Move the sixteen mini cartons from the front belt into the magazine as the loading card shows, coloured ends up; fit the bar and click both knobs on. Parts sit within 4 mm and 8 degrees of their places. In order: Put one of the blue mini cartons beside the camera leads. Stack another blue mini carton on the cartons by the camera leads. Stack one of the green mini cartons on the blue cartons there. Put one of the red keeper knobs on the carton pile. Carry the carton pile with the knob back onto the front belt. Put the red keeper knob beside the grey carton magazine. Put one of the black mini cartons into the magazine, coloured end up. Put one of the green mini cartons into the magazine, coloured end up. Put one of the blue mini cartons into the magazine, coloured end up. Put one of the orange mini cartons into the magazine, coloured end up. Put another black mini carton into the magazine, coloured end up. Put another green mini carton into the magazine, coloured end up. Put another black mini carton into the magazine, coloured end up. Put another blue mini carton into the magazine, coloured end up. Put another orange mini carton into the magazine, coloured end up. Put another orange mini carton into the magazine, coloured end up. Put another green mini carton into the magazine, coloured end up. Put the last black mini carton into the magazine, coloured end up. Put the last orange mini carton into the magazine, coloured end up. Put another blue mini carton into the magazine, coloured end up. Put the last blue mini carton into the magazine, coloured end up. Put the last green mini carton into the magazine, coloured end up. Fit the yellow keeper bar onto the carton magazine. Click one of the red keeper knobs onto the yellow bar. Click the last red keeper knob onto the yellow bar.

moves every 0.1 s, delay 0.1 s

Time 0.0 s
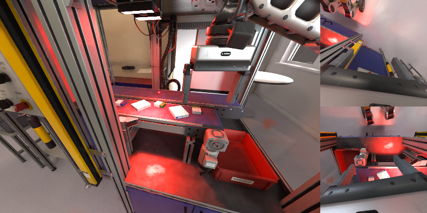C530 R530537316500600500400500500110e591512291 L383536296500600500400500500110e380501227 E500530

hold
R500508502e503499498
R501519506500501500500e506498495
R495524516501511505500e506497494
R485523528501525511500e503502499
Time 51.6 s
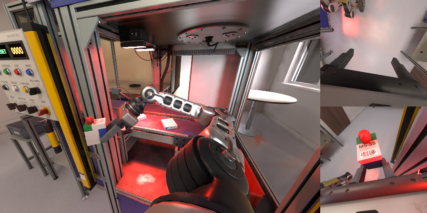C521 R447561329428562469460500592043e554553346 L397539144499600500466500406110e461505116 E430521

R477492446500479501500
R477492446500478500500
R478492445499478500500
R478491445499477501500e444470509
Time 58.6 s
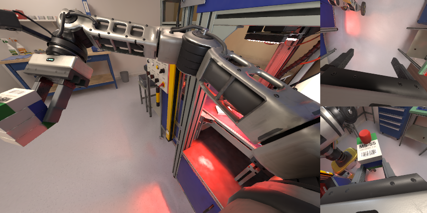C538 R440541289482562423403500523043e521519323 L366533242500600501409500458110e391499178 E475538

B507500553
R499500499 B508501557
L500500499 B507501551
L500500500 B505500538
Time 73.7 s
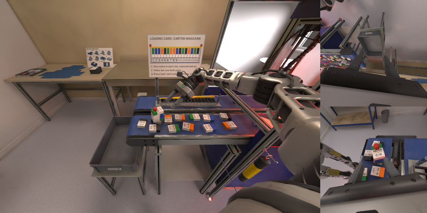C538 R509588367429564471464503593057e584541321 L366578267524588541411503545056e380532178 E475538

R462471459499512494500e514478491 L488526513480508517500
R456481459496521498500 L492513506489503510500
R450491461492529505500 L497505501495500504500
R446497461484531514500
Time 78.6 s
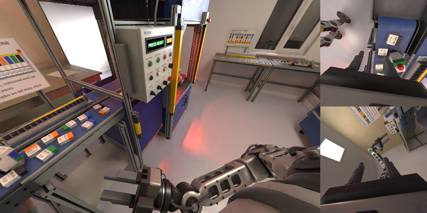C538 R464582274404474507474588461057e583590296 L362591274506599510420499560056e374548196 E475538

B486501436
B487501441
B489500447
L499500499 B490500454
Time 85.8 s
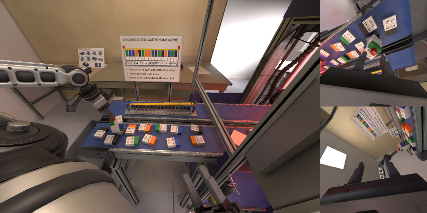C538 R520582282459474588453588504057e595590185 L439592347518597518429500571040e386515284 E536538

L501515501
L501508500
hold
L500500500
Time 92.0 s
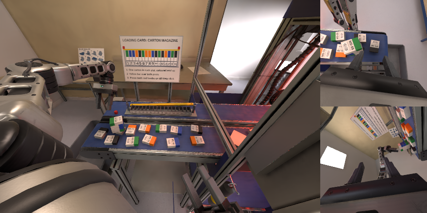C538 R520583282459474588453588504057e595591185 L424592359489579440402503522056e410535324 E536538

L493498485491497504500e505487502
L495516489494498503500e504501503
L497534493e503513504
L498540495e503517504
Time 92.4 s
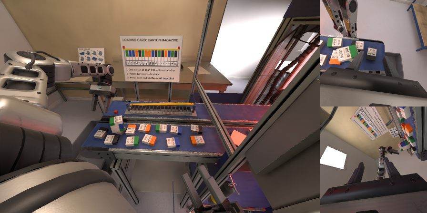C538 R520582282459474588453588504057e595591185 L422593353488571431402500517056e411530325 E536538

L499535497e504516505
L500523499e503511504
L500512500e502506502
L500506500e501503500
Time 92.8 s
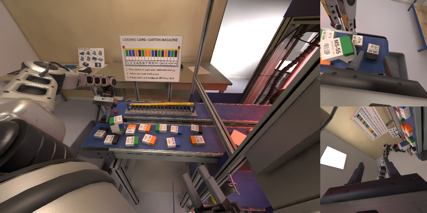C538 R520582282459474588453588504057e595591185 L421607351488570430401500517056e413536327 E536538

L499505499e501502500
L500504499e501502499
hold
L500500500
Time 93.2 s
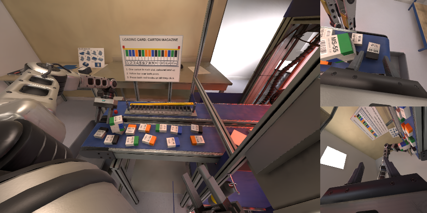C538 R520582282459474588453588504057e595591185 L421609351488571430401500517056e414537327 E536538

hold
L499501499
L499510495
L498520491
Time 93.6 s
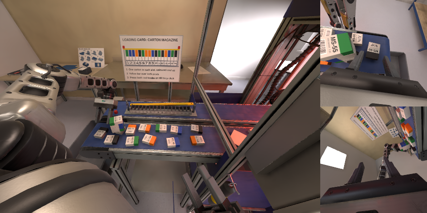C538 R520582282459474588453588504057e595591185 L421610351488571431401500517056e413538327 E536538

L498523489
L498520490
L499512494
hold
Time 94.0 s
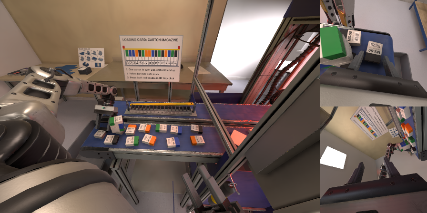C538 R520582282459474588453588504057e595591185 L420619347488571430401500517056e413540326 E536538

hold
L500500500500500500484
L500500500
hold
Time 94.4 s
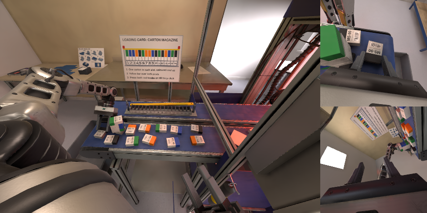C538 R520582282459474588453588504057e595591185 L420619346488571430401500517043e413540326 E536538

hold
hold
L500500500500500500495
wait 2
L500485500
L500468500
L501452500
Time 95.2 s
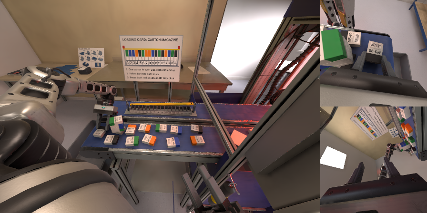C538 R520582282459474588453588504057e595591185 L420615346488571430401500517043e412540326 E536538

L505444501500501499500
L524451506502506494500
L544464510504510489500
L558474513506513486500
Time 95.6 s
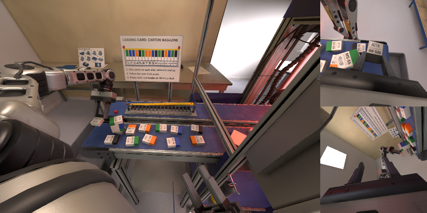C538 R520582282459474588453588504057e595591185 L427595348489574433403505523043e405536321 E536538

L562480514508514484500
L564484515510515482500
L565486517511515481500
L566488518511515481500e526489515
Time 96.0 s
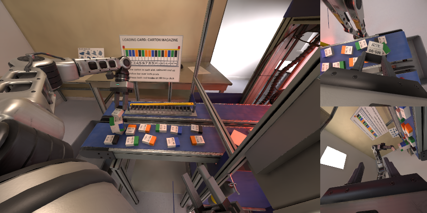C538 R520582282459474588453588504057e595591185 L454586354494584445413523544043e413532326 E536538

L566490518512515480500e526490514
L566492520513515479500e527492513
L566494521514516479500e527494511
L567496522516516478500e526497510
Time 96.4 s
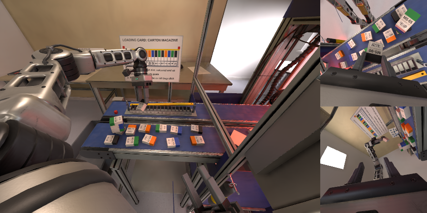C538 R520583282459474588453588504057e595590185 L482582362509591461435535567043e424528332 E536538

L568498524517516477500e526501509
L567501525518516476500e526505509
L567504526520517475500e525509508
L566507527521517474500e523514506
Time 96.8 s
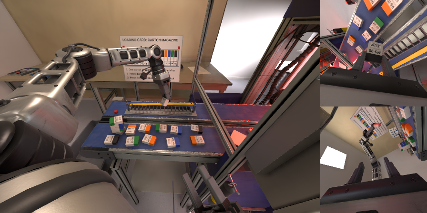C538 R520582282459474588453588504057e595591185 L510582372533592478466533588043e436528337 E536538

L565510528522517473500e525519506
L562512528522516473500
L555514526521514475500
L536517518514508483500
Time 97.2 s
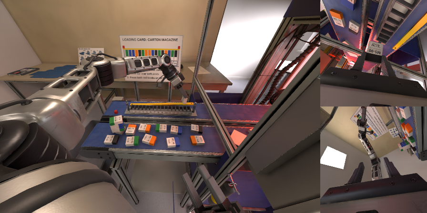C538 R520582282459474588453588504057e594591185 L538585383562578493499510599043e448536339 E536538

L517518509507503492500
L505513504503501497500
L502508501
hold
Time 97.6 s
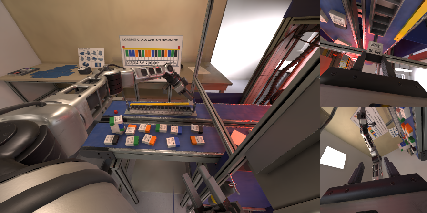C538 R520582282459474588453588504057e595591185 L545591386571571496505500600043e454544339 E536538

hold
hold
hold
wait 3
L500511500
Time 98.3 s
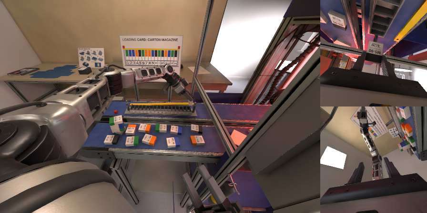C538 R520582282459474588453588504057e595591185 L545592386570571496505500600043e454544339 E536538

L500522500
L500527500
L501524500
L501521500
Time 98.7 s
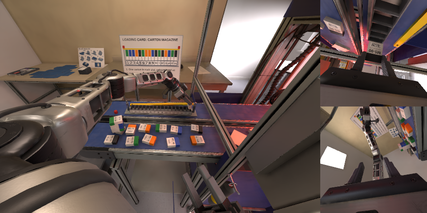C538 R520582282459474588453588504057e595591185 L545600386570571496505500600043e455548339 E536538

L500517500e505506499
L500515501e504505498
L500513500e503506498
L500509500e502504499
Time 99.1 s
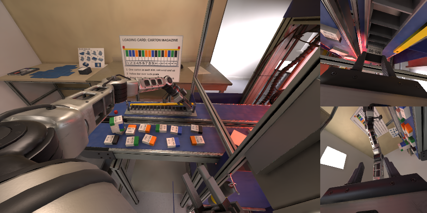C538 R520582282459474588453588504057e595591185 L545608386570571496505500600043e457552338 E536538

hold
hold
L500500500500500500514
L500500500500500500513
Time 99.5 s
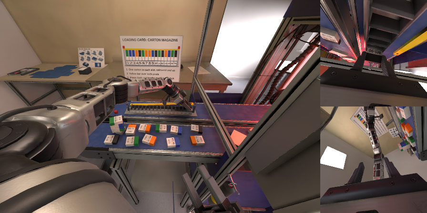C538 R520582282459474588453588504057e595591185 L545609386571571496505500600043e458553338 E536538

hold
hold
L499498500
L495487501
L489475500499498500500
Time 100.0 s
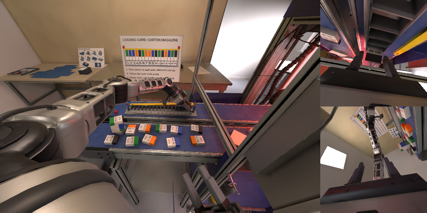C538 R520582282459474588453588504057e595591185 L545609386571571496505500600056e458553338 E536538

L478468496492491498500
L467469490483481497500
L457477485474471496500e441482492
L452486481468464494500e436484484
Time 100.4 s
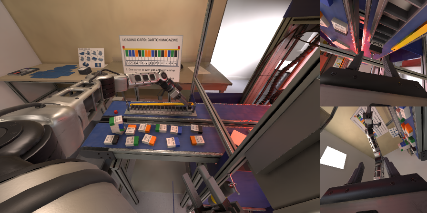C538 R520582282459474588453588504057e595591185 L536597385572569498491512599056e444547338 E536538

L448492479464461493500e436486477
L446493478462460493500
L445492478462461493500
L444492478462461493500
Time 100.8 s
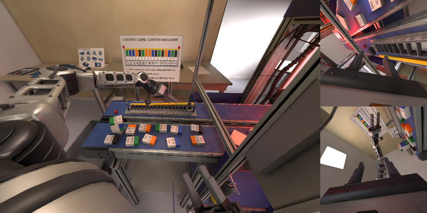C538 R520582282459474588453588504057e595591185 L515592376577563508447557562056e417540329 E536538

L443493479462462493500
L443494479462463493500
L443495478463464492500
L442495478463465492500
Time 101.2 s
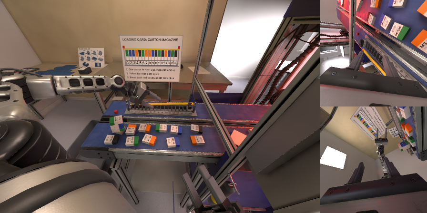C538 R520582282459474588453588504057e595591185 L491589367577562517439579489056e396538311 E536538

L441494478463465491500
L441495478464466491500
L441495478465467491500e484492447
L441495479465468490500
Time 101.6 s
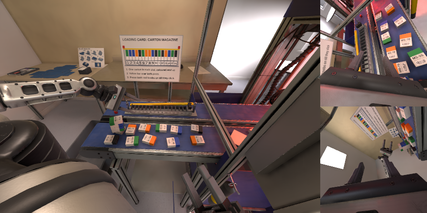C538 R520582282459474588453588504057e595591185 L466586357574562523472561426056e384535288 E536538

L441496479466469490500
L443498480468471490500
L456506484474477492500
L471516490482484494500
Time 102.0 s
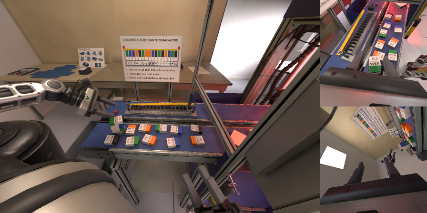C538 R520583282459474588453588504057e595591185 L441585348572564526519518403056e381531268 E536538

L487519497490492497500
L497514500
L501507501
L501503500
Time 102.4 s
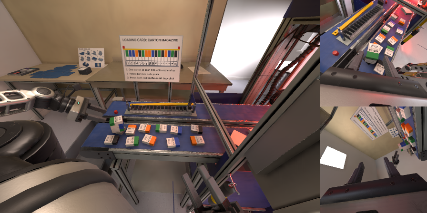C538 R520583282459474588453588504057e595591185 L434591346572564526534499406056e381530265 E536538

hold
hold
L505510502
L511519504
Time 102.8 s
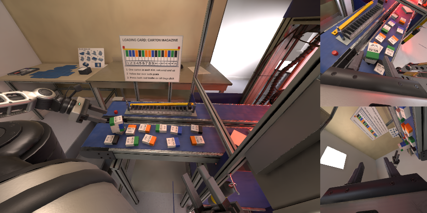C538 R520583282459474588453588504057e595591185 L434592346572564526534500406056e381530266 E536538

L512522505
L510519504
L506512502
L502504501
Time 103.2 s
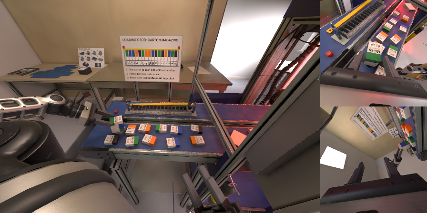C538 R520583282459474588453588504057e595591185 L439600347572564526533500406056e381533271 E536538

hold
L500500500500500500484
L500500500
hold
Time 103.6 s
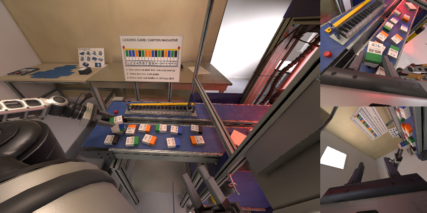C538 R520583282459474588453588504057e595591185 L439601347572564526534500406043e381533272 E536538

hold
L500500500500500500495
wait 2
L500487500
L503474501502502501500
L517470508510512503500
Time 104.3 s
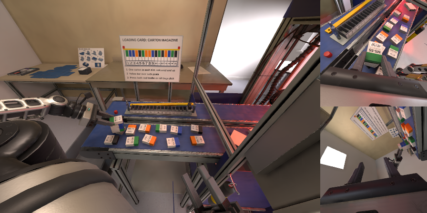C538 R520583282459474588453588504057e595591185 L439600347572564526534500406043e381532271 E536538

L533474515519523504500
L546483522527533506500
L552491524532538507500
L555494525535540507500
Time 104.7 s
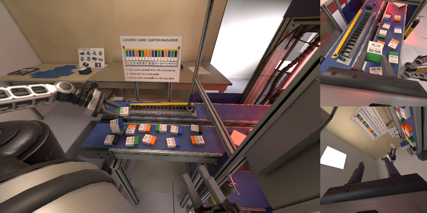C538 R520583282459474588453588504057e595591185 L451589353575563519503525403043e382534279 E536538

L555496524535540506500
L554496523536539506500
L553497522536539506500
L553498522536539505500
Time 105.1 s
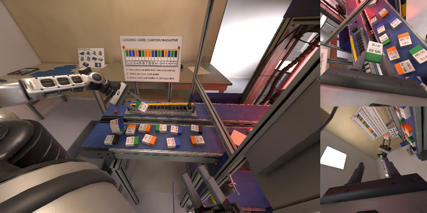C538 R520583282459474588453588504057e595591185 L475587363576564506450565442043e391538303 E536538

L553499522536539505500
L553499521536539504500
L553500520537539504500e546497539
L553501519537539503500
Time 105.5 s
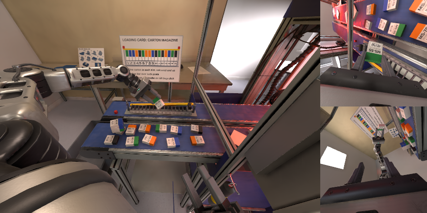C538 R520583282459474588453588504057e595591185 L497586373573569498433572517043e408538323 E536538

L552501519537539503500
L552502518536539503500
L551502518536539502500
L548503516534537501500e554503515
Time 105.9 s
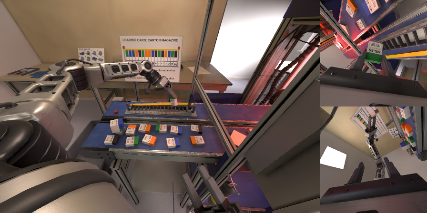C538 R520583282459474588453588504057e595591185 L520587381567574495460542582043e430538335 E536538

L542504514530532500500
L528508509520520500500
L513513504509508500500
L504511502503502500500
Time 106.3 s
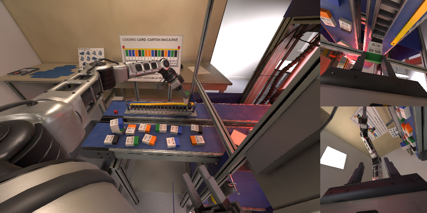C538 R520582282459474588453588504057e594591185 L538588386564577496503503600043e449540339 E536538

L502507501501501500500
hold
hold
hold
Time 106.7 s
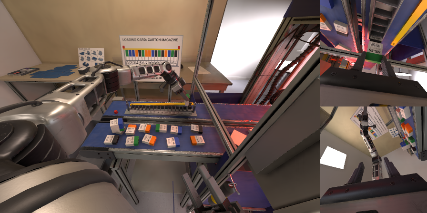C538 R520582282459474588453588504057e594591185 L539592386564577497505500600043e451542339 E536538

L499510501
L499521501
L499527500
L500524500
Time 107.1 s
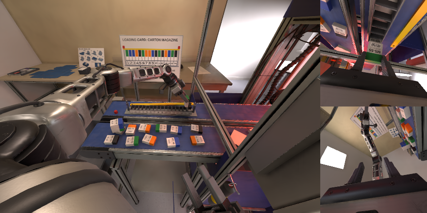C538 R520582282459474588453588504057e595591185 L539596387564577497505500600043e452544339 E536538

L500520500
L500517500
L500515500
L500513500e503504499
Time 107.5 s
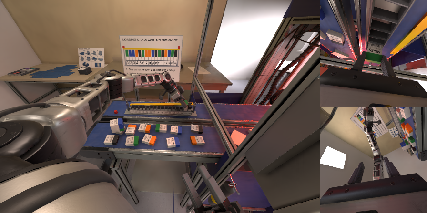C538 R520582282459474588453588504057e594591185 L539605387564577497505500600043e453549339 E536538

L500508500e503501500
hold
L500501500
hold
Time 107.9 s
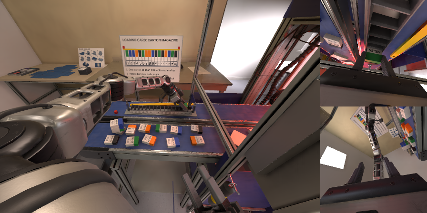C538 R520583282459474588453588504057e595591185 L539609387564577497505500600043e454550339 E536538

L500501500500500500514
L500501500500500500513
hold
hold
L499497500
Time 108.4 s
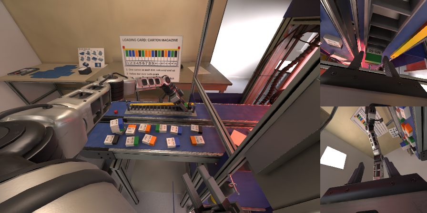C538 R520583282459474588453588504057e595591185 L539609387564577497505500600056e454550338 E536538

L496486500
L490474499500500502500
L475469493499497510500
L460472486499494519500
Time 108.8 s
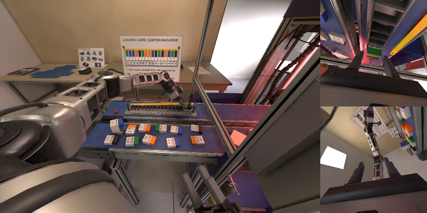C538 R520583282459474588453588504057e595591185 L536602386562578497504500600056e451547339 E536538

L446482478499491528500e473461498
L438493473498490535500e479463495
L433497471497489536500
L432496471496490535500
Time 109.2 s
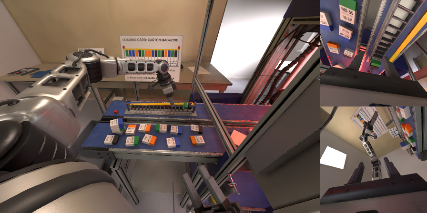C538 R520582282459474588453588504057e595590185 L513595377525597501491501600056e440532338 E536538

L431494471495491534500
L431493472494492532500e488489495
L432492473493493530500e488491495
L432491473493494529500e485495494
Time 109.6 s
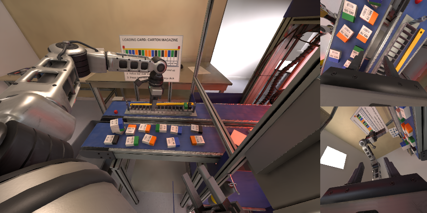C538 R520582282459474588453588504057e594591185 L484593365479598495477500597056e433526336 E536538

L433490473492494528500e484499494
L436492475492494526500e482502493
L447502480494496520500
L461513485495497514500
